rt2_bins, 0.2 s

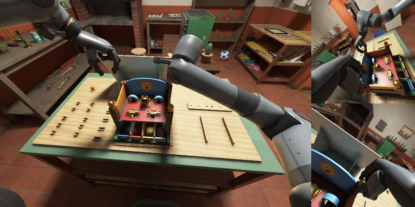R 603 -42 215, 8 8 -99, 100 -3 8, 13, tips 16 32 123, 25 62 125, 6 62 124, -14 43 56. L 517 204 310, -1 0 -100, -47 88 0, 30, tips 17 -24 124, 26 -70 125, 6 -70 125, -13 -40 67. Base. Head 3 46. Camera 129 4 541, 70 3 -72, 5 -100 0

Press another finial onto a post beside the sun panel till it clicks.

0 129 128 135 128 128 128 255 128 128 128 128 128 128 128 128 128 128 128 128 128 128 128 128 128 128 176 128 128 128 128 128 128 128 128 128 128 128 128 128 128 128 128 128
